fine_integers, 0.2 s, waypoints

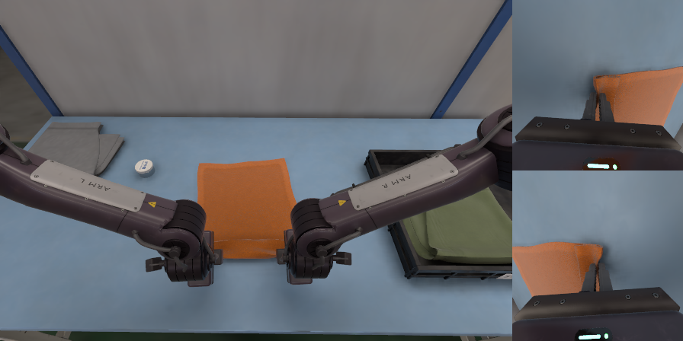R 395 -88 21, 41 2 -91, -91 -4 -41, 5. L 390 120 21, 41 1 -91, 91 4 41, 6. Base. Head 0 49. Camera 134 0 648, 66 0 -75, 0 -100 0
39498,-8806,2053,-20304,19357,-4129,526,39029,11997,2128,19435,20344,4314,605,0,0,0,5,8513

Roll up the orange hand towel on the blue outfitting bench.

39334,-8802,1984,-20149,19214,-4364,689,38883,12008,2068,19295,20195,4527,701,14,14,-1,15,8512
